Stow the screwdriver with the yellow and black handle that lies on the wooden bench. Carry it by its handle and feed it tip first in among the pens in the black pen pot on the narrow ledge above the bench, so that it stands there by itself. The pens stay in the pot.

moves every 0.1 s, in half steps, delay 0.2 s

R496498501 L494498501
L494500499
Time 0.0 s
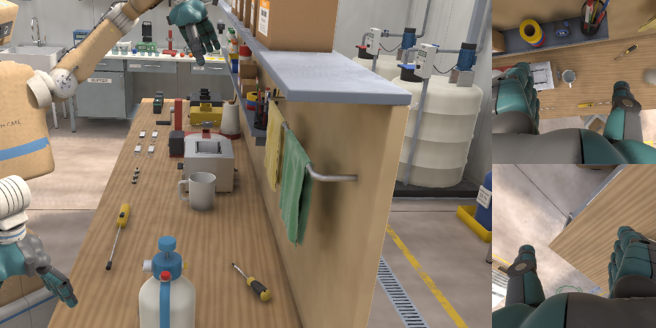C521 R388666453500600500563500578156t500404681i543593684m514593684r486593684l457593684e321629493 L463558662539592504498505400156t500597680i543407683m514407683r486407683l457407683e381538705

R496496499 L495506491496502499500
R496496499 L499516476490504501500
L504530456484504502500
L505540438479506503500
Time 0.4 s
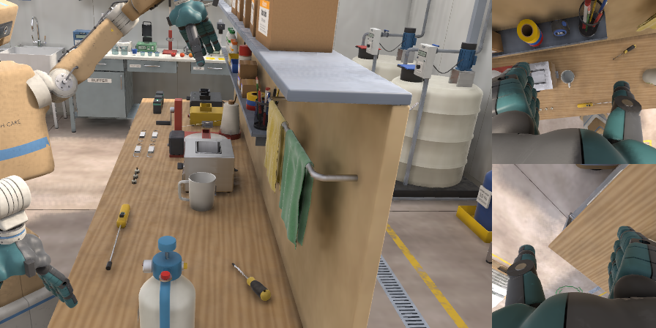C521 R388666452500600500563500578156t500404681i543593684m514593684r486593684l457593684e321629493 L464560659538592500497502400156t500597680i543407683m514407683r486407683l457407683e382539705

L501548419471508504500
L497554403465508507500
L492558386456506512500
L481558376449504517500
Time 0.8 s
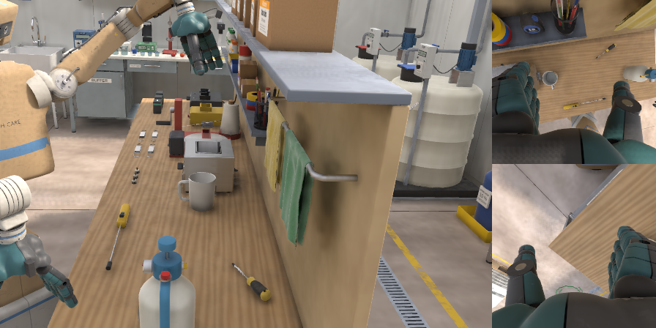C521 R388666452500600500562500578156t500404681i543593684m514593684r486593684l457593684e321629493 L466570642534592480492482402156t500597680i543407683m514407683r486407683l457407683e386544706

L470554369442502522500
L460546365440498528500e530546502
L452536364434494535500e528546504
L445520373434488541500e529556506
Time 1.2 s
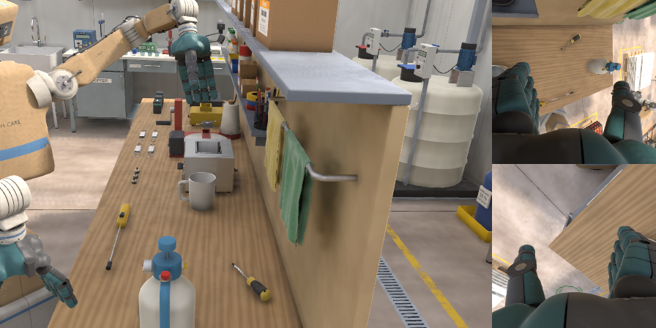C521 R388666452500600500563500578156t500404681i543593684m514593684r486593684l457593684e321629493 L462582612519581445499444417156t500597680i543407683m514407683r486407683l457407683e393552706

L443506385433484549500e531568508
L449496400431480557500
L459488418435474564500
L469484435438472568500
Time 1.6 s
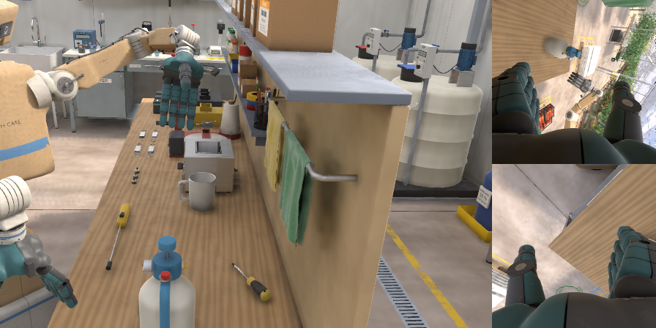C521 R388666452500600500563500578156t500404681i543593684m514593684r486593684l457593684e321629493 L452584585503550413533418454156t500597680i543407683m514407683r486407683l457407683e398563707

L480482455444470571500
L492488473447470573500
L502496486453470576500
L510508499459470575500
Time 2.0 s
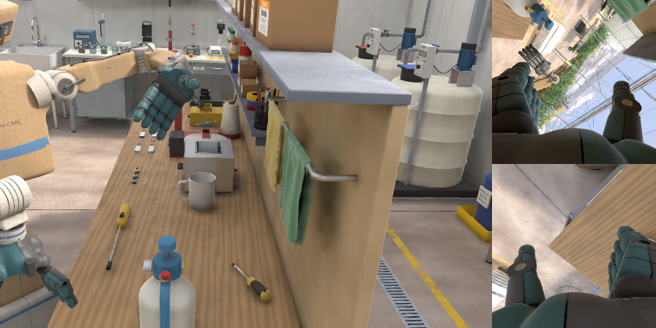C521 R388666452500600500562500578156t500404681i543593684m514593684r486593684l457593684e321629493 L450582572509512401579439499156t500597680i543407683m514407683r486407683l457407683e401577709

L515518508464472572500
L516530516470472569500
L513538520475474565500
L509542523480478558500
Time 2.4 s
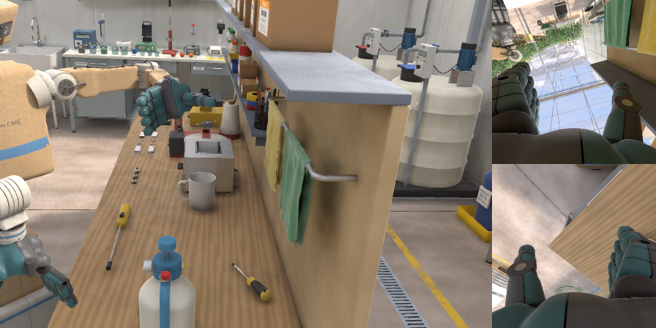C521 R388666452500600500562500578156t500404681i543593684m514593684r486593684l457593684e321629493 L456587571529495404595493529156t500597680i543407683m514407683r486407683l457407683e401593710

L505544525485482550500
L501540522490484543500
L497534522493488533500
L494526517494490525500
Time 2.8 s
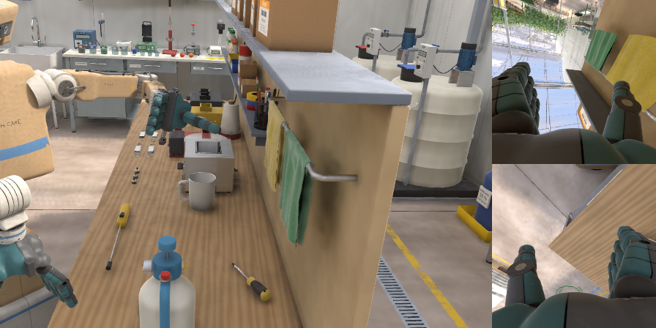C521 R388666452500600500563500578156t500404681i543593684m514593684r486593684l457593684e321629493 L459597574545498411584534542156t500597680i543407683m514407683r486407683l457407683e400603711

L492516515498494516500
L490504511499498508500
hold
L493494509
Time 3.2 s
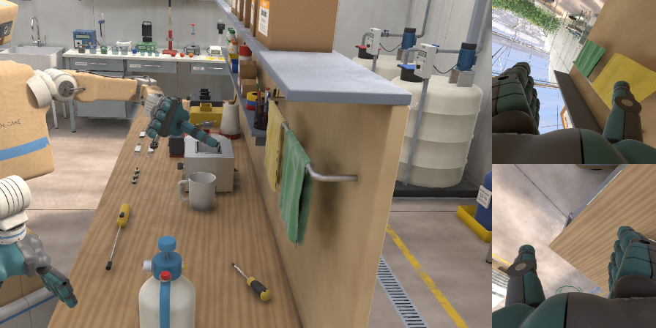C521 R388666452500600500563500578156t500404681i543593684m514593684r486593684l457593684e321629493 L459602576549502413576547545156t500597680i543407683m514407683r486407683l457407683e398606711

hold
hold
hold
L499498510497496504500t500498500i500502500m500502500r500502500l500502500
L504504513495492509500t500492500i500508500m500508500r500508500l500508500
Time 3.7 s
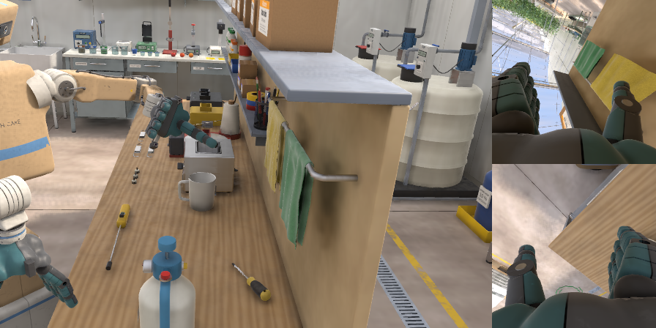C521 R388666452500600500562500578156t500404681i543593684m514593684r486593684l457593684e321629493 L459602576549502413576547544156t500597680i543407683m514407683r486407683l457407683e398605712

L510512514490488517500t500488500i500512500m500512500r500512500l500512500
L514520512487486522500t500489500i500511500m500511500r500511500l500511500
L517530508486486526500t500490500i500511500m500511500r500511500l500511500
L520536505486484530500t500490500i500511500m500511500r500511500l500511500
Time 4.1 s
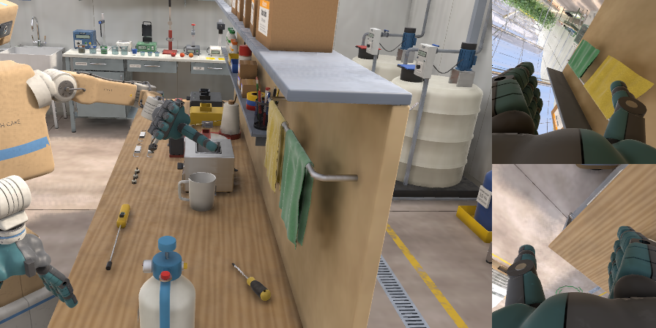C521 R388666452500600500562500578156t500404681i543593684m514593684r486593684l457593684e321629493 L463606577556503417566559547143t500587681i543418684m514418684r486418684l457418684e398615709

L520538499485484532500t500490500i500511500m500511500r500511500l500511500
L521538495485484532500t500490499i500511500m500511500r500511500l500511500
L525536493486484530500t500491499i500511500m500511500r500511500l500511500
L527538492486482530500t500491499i500511500m500511500r500511500l500511500
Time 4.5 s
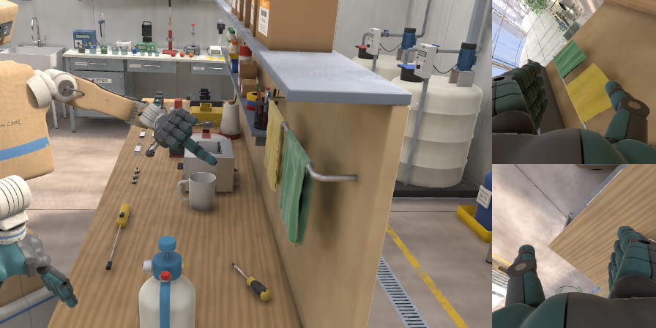C521 R388666452500600500562500578156t500404681i543593684m514593684r486593684l457593684e321629493 L469615576564508424545577546119t500576681i543431684m514431684r486431684l457431684e396634700

L530538488486482530500t500490500i500511500m500511500r500511500l500511500
L530538486486482530500t500489500i500511500m500511500r500511500l500511500
L531536484486484530500t500489500i500511500m500511500r500511500l500511500
L531538482486482530500t500489500i500504500m500504500r500504500l500504500
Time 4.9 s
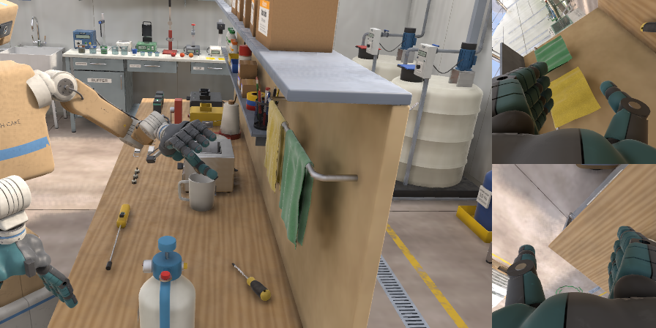C521 R388666452500600500562500578156t500404681i543593684m514593684r486593684l457593684e321629493 L476625574571516432519589541096t500566681i543443684m514443684r486443684l457443684e394648687

L531538480488482531500t500489500i500505500m500505500r500505500l500505500
L531538480488482531500t500498500i500502500m500502500r500502500l500502500
L531538478488482531500t500491499i500506499m500506499r500506499l500506499
L531540478488482531500t500497500i500502500m500502500r500502500l500502500
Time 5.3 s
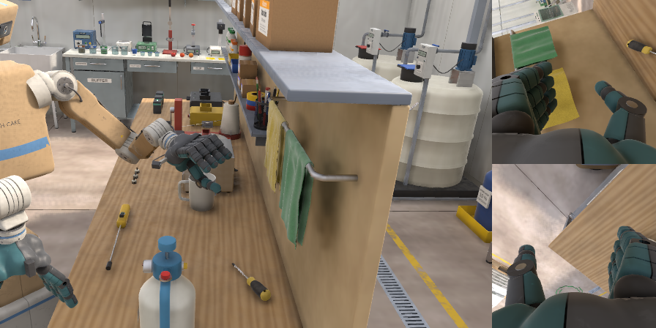C521 R388666452500600500562500578156t500404681i543593684m514593684r486593684l457593684e321629493 L484634570575526439492595532080t500556681i543450684m514450684r486450684l457450684e395656671

L532540476486482530500t500494500i500502500m500502500r500502500l500502500
L532540476486482528500t500498500i500499500m500499500r500499500l500499500
L532538476488482529500t500499500
L530538474488482531500
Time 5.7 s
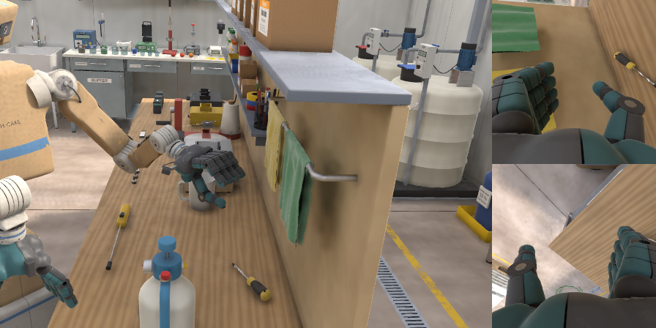C521 R388666452500600500562500578156t500404681i543593684m514593684r486593684l457593684e321629493 L492644564575538446467592519073t500551681i543452684m514452684r486452684l457452684e397658658

L528538474488480531500
L528538476488480529500
L528538474488482529500
L530540474488480529500
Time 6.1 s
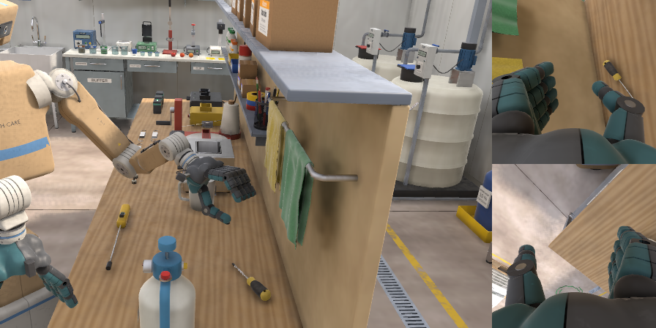C521 R388666452500600500562500578156t500404681i543593684m514593684r486593684l457593684e321629493 L499654559572551453445583504074t500551680i543452684m514452684r486452684l457452684e400656645

L530540472488480531500
L530538474488480531500
L530536474488482529500
L526536475488482527500
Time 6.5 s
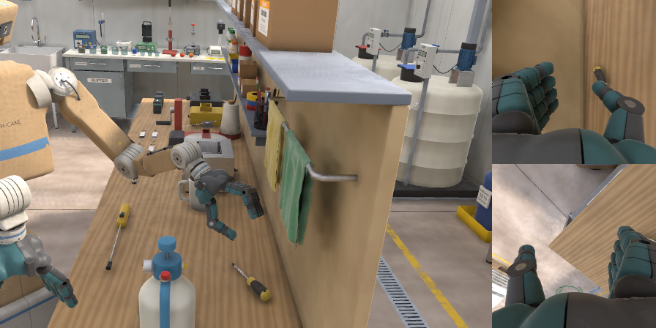C521 R388666452500600500562500578156t500404681i543593684m514593684r486593684l457593684e321629493 L507664553566563458427568487074t500551680i543452684m514452684r486452684l457452684e405650634

L519530480491484523500
L512522486492486517500
L507514491494488511500
L503508496497492508500
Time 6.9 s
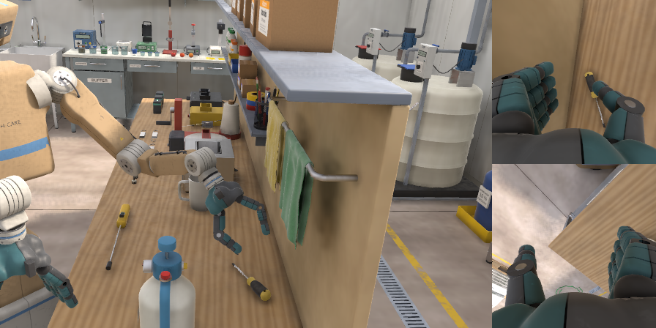C521 R388666452500600500562500578156t500404681i543593684m514593684r486593684l457593684e320629493 L512672548558571460419552473074t500551680i543452684m514452684r486452684l457452684e409643626

L500500498497498504500
hold
L498494502500500500500
L496494501
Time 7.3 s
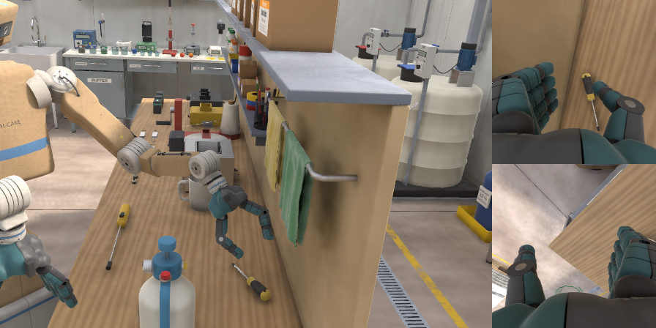C521 R388666452500600500563500578156t500404681i543593684m514593684r486593684l457593684e320629493 L513674547557572461418548470074t500551680i543452684m514452684r486452684l457452684e410641624

L496496501
R496506501e510496499 L496504501e504498486
R496520501e510510499 L496518501e506512485
R496536501e510524499 L496534501e504526484
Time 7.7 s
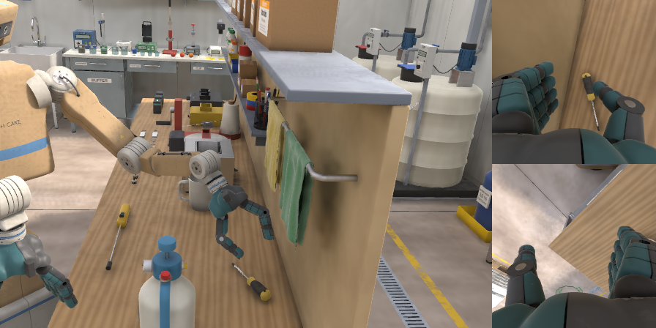C521 R388666452500600500562500578156t500404681i543593684m514593684r486593684l457593684e320630493 L513674547557573461418548470074t500551680i543452684m514452684r486452684l457452684e410642624

R496544501e508532501 L496544499e504532484
R496550501e508536501 L496550499e502534486
R496544501e508532499 L496542501e504532486
R496540501e510528499 L496536501e504530486
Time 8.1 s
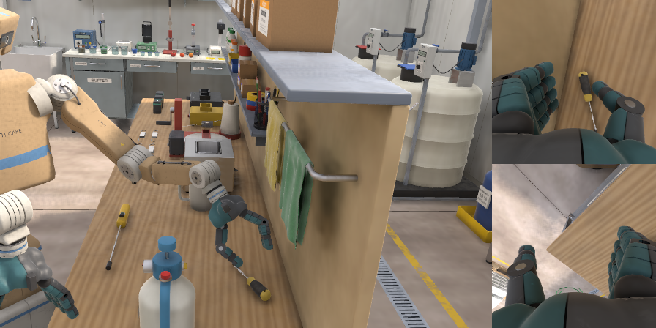C521 R388677452500600500563500578156t500404681i543593684m514593684r486593684l457593684e320639494 L513685547557573461418548470074t500551680i543452684m514452684r486452684l457452684e410651624

R496536501e510526499 L496532501e506530487
R496538501e510528499 L496536501e506530487
R498536500e510528497 L496536501e506530487
R498536500e510528497 L496534499e506530487
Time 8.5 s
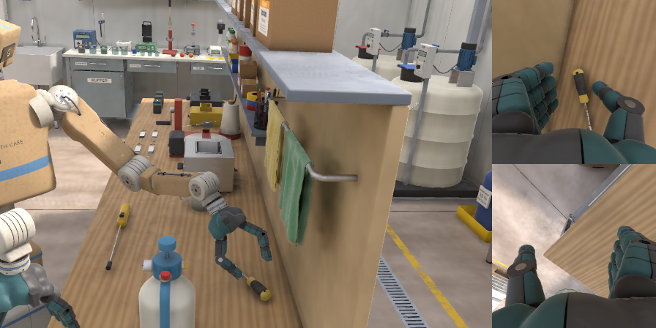C521 R388686452500600500562500578156t500404681i543593684m514593684r486593684l457593684e320649494 L513693547557573461418548470074t500551680i543452684m514452684r486452684l457452684e410660624

R498526500e511524495 L496524499e508528487
R496512501e510510497 L496510501e508514487
hold
hold
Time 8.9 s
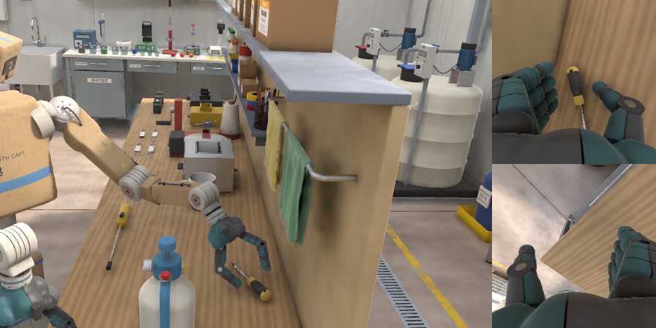C521 R388693452500600500562500578156t500404681i543593684m514593684r486593684l457593684e321656493 L513700547557573461418548470074t500551680i543452684m514452684r486452684l457452684e411668624

L496496501
hold
Lt500499500i500501500m500501500r500501500l500501500
L498500500t500493500i500507500m500507500r500507500l500507500
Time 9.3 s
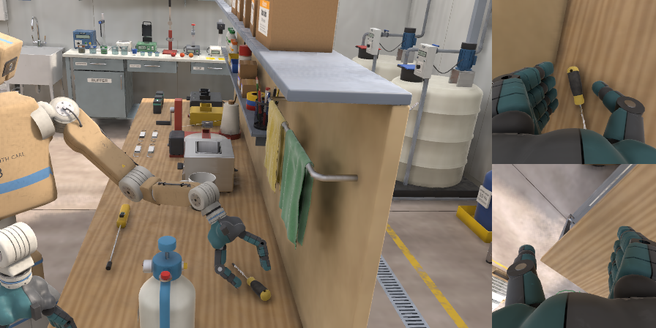C521 R388692452500600500563500578156t500404681i543593684m514593684r486593684l457593684e321656493 L513700547557573461418548470074t500551680i543452684m514452684r486452684l457452684e411668624

L500502500t500488500i500512500m500512500r500512500l500512500
L502504500t500488500i500512500m500512500r500512500l500512500
L502504500t500488500i500512500m500512500r500512500l500512500
L502504500t500498500i500501500m500501500r500501500l500501500
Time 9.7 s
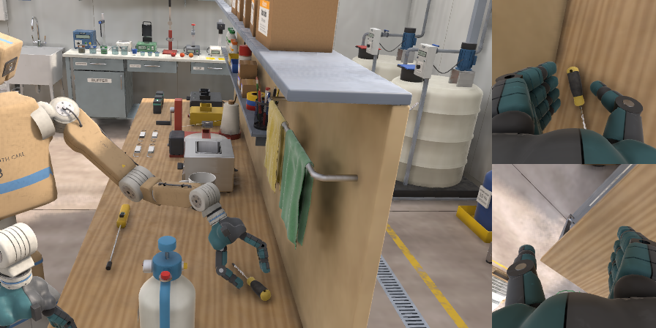C521 R388692452500600500562500578156t500404681i543593684m514593684r486593684l457593684e321656493 L514701547557573461418548470057t500544681i543461684m514461684r486461684l457461684e411667623

L502504498498498500500t500492498i500503499m500503499r500503499l500503499
L502504498t500496500i500503500m500503500r500503500l500503500
L502504500t500495500i500505500m500505500r500505500l500505500
L502504500t500499500i500500501m500500501r500500501l500500501
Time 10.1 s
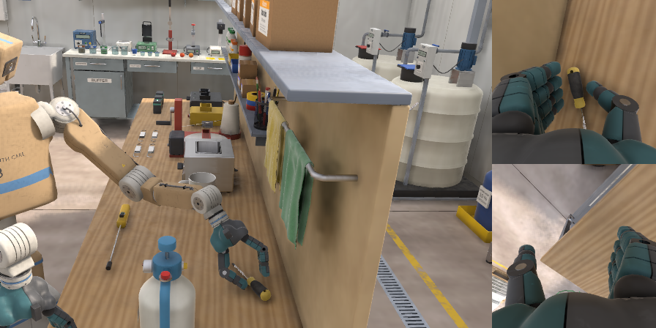C521 R388692452500600500562500578156t500404681i543593684m514593684r486593684l457593684e321656493 L516703546557572461418548469045t500537680i543466683m514466683r486466683l457466683e411667622

L502502498t500491498i500503499m500503499r500503499l500503499
L500504498t500497500i500502500m500502500r500502500l500502500
L501502496t500494499i500504499m500504499r500504499l500504499
L502504498t500501501i500500501m500500501r500500501l500500501
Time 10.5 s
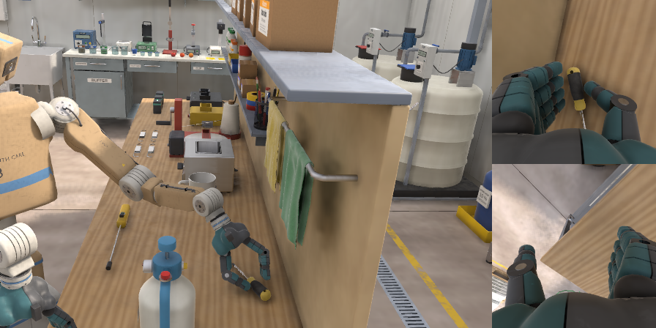C521 R388692452500600500562500578156t500404681i543593684m514593684r486593684l457593684e321656493 L517704546557572461418548469037t500532680i543469683m514469683r486469683l457469683e412666621

L502502498i500500501m500500501r500500501l500500501
L500504498i500499500m500499500r500499500l500499500
L501502496
L501502496
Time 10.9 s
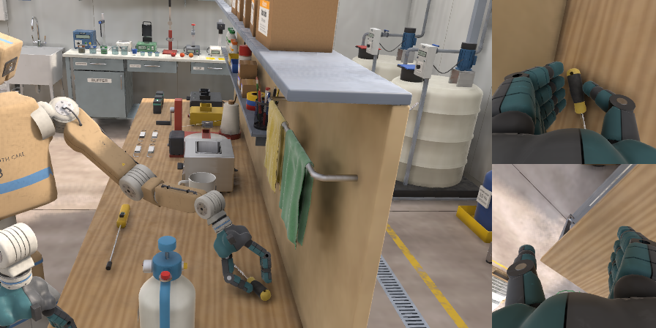C521 R388692452500600500562500578156t500404681i543593684m514593684r486593684l457593684e321656493 L518706545557572461418548469036t500532680i543470684m514470684r486470684l457470684e412664620

L500502498
L500504498
L502502498
L500504498
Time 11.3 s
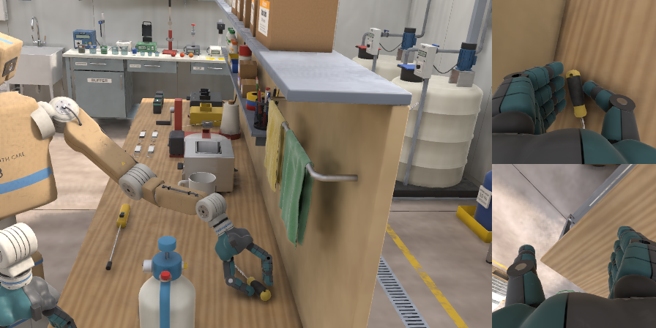C521 R388692452500600500562500578156t500404681i543593684m514593684r486593684l457593684e321656493 L520708544557572461418548468037t500532680i543470683m514470683r486470683l457470683e413663618

L492494503
L491494505
hold
L495494503
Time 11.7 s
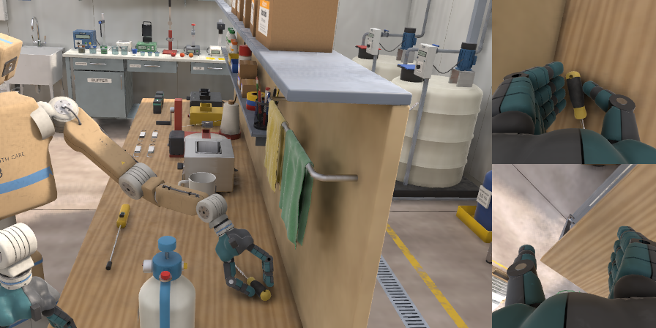C521 R388692452500600500563500578156t500404681i543593684m514593684r486593684l457593684e321656493 L520708544557572461418548468036t500532680i543470683m514470683r486470683l457470683e413663618

hold
hold
L495496503t500496500i500504500m500504500r500504500l500504500
L496498501t500495500
Li500504500m500504500r500504500l500504500
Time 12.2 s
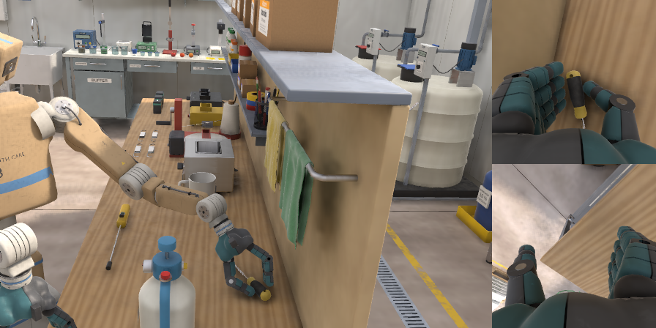C521 R388692452500600500562500578156t500404681i543593684m514593684r486593684l457593684e321656493 L520708544557572461418548468036t500532680i543471683m514471683r486471683l457471683e413663618

Lt500495500i500504500m500504500r500504500l500504500
Lt500495500i500504500m500504500r500504500l500504500
L496494501t500495500i500504500m500504500r500504500l500504500
L496496501t500500501i500504500m500504500r500499500l500504500
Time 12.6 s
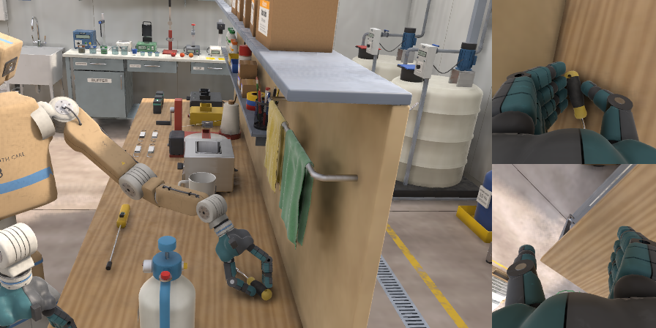C521 R388692452500600500562500578156t500404681i543593684m514593684r486593684l457593684e321656493 L520708544557572461418548468025t500527680i543476683m514476683r486476683l457476683e413663618

Lt500501500i500505500m500505500l500505500
Lr500498500
Li500505500m500505500l500505500
Li500505500m500505500l500505500
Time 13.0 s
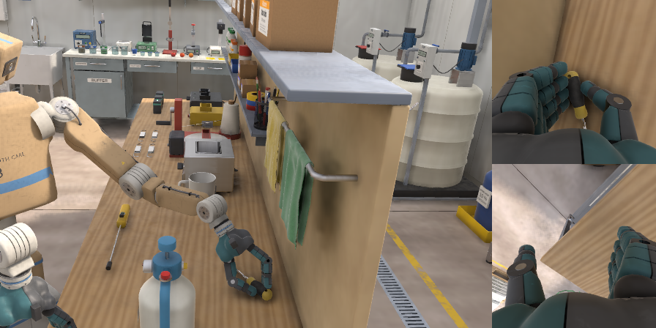C521 R388692452500600500562500578156t500404681i543593684m514593684r486593684l457593684e321656493 L520708544557572461418548468024t500527681i543478684m514478684r486478684l457478684e413663618

Li500505500m500505500l500505500
Li500506500m500506500l500506500
hold
Li500506499m500506499l500506499
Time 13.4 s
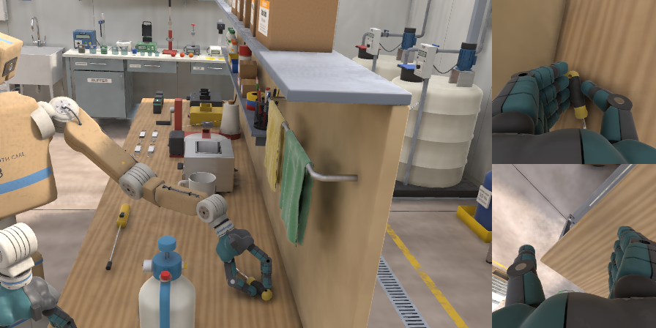C521 R388692452500600500562500578156t500404681i543593684m514593684r486593684l457593684e321656493 L520708544557572461418548469023t500528681i543479684m514479684r486479684l457479684e413662618

Li500507499m500507499l500507499
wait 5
L487496508500502502500t500495499i500503499m500503499r500503499l500503499
L479496517500506502500t500486496i500507498m500507498r500507498l500507498
L474496529500510500500t500478491i500510496m500510496r500510496l500510496
L469494536500514500500t500476490i500511496m500511496r500511496l500511496
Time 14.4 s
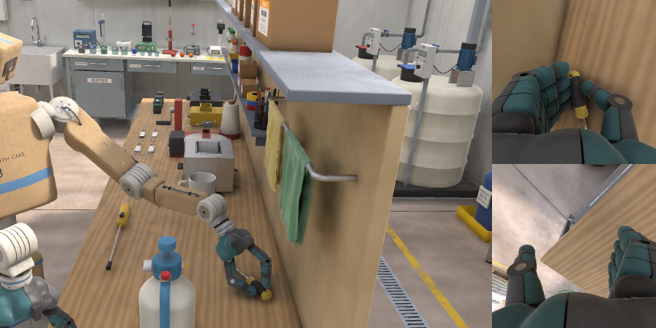C521 R388692452500600500562500578156t500404681i543593684m514593684r486593684l457593684e321656493 L519708545556572460417548470022t500529681i543481684m514481684r486481684l457481684e412664620

L463494545500520500500i500511496m500511496r500511496l500511496
L459494549498528500500
L459494549498534500500
L461494547500536502500
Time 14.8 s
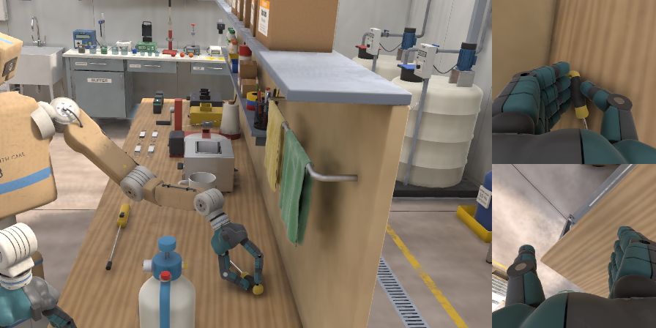C521 R388692452500600500562500578156t500404681i543593684m514593684r486593684l457593684e321656493 L512708553551572454414548481018t500526680i543482684m514482684r486482684l457482684e410672634

L463496547500536502500
L463496545500536500500
L459496547500536500500
L459494547500536502500
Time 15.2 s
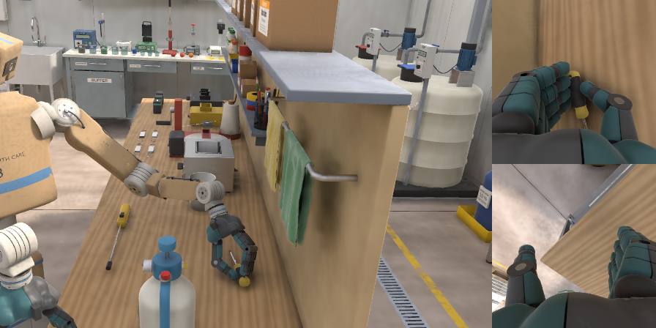C521 R388692452500600500562500578156t500404681i543593684m514593684r486593684l457593684e321656493 L504708562537572442412548503018t500526680i543482684m514482684r486482684l457482684e410673649

L459494549500534502500
L459496547500530500500
L464496541500524500500
L469496534500518500500
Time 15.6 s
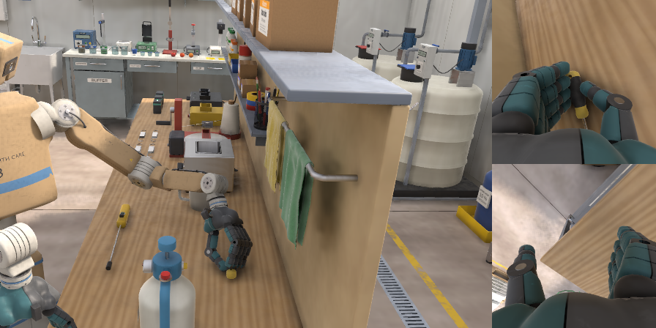C521 R388692452500600500562500578156t500404681i543593684m514593684r486593684l457593684e321656493 L495707572521572434416548526018t500526680i543482684m514482684r486482684l457482684e410671661

L476496525500510502500
L481496518500506502500
hold
hold
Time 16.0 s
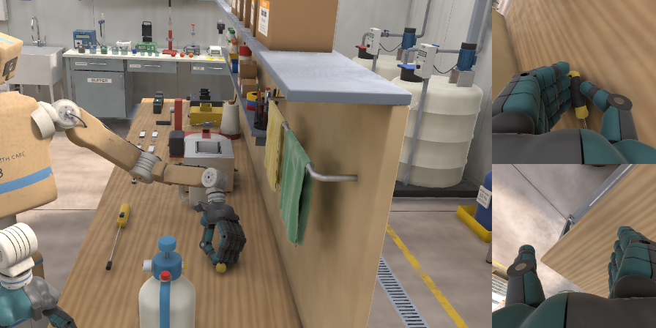C521 R388692452500600500563500578156t500404681i543593684m514593684r486593684l457593684e321656493 L489707579513572432419548535018t500526680i543482684m514482684r486482684l457482684e409670667

Lt500479492r500512495
hold
hold
L496494501
Lt500489497i500506498m500506498r500506498l500506498
